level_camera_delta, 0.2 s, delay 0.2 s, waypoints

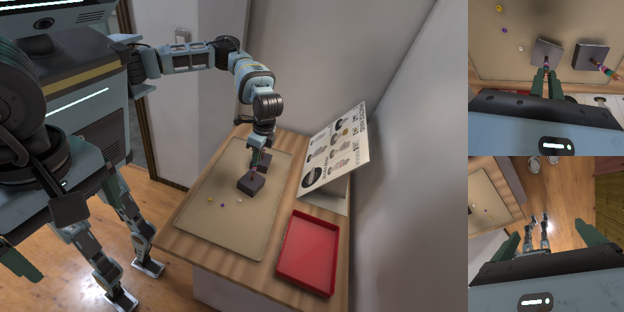R -181 308 170, 0 100 0, -46 0 -89, 110. L 131 553 613, 0 100 -1, 53 1 85, 11. Base. Camera 710, 6 66 74, 100 -9 0

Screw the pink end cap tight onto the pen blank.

R500500500500500500500 L500499500500439500513 B500500500
